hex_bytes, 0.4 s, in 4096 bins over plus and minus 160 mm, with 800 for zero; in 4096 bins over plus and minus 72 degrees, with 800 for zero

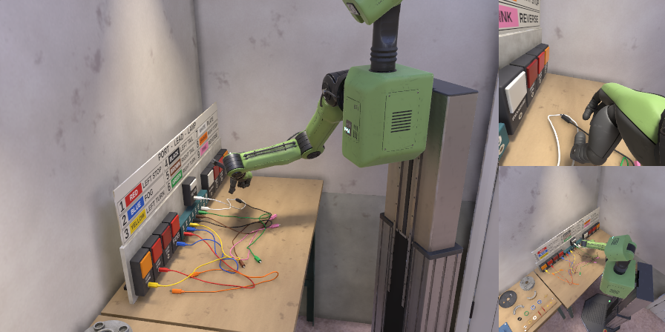R -86 775 1616, -24 93 26, 53 -9 84, 13, tips 17 27 107, 17 66 108, 7 44 74, -10 40 66. Base. Camera 877, -2 39 92, 100 4 0

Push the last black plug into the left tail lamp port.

79BAF3AA57978468E7DD4800800800800800800800800800800800800800800800
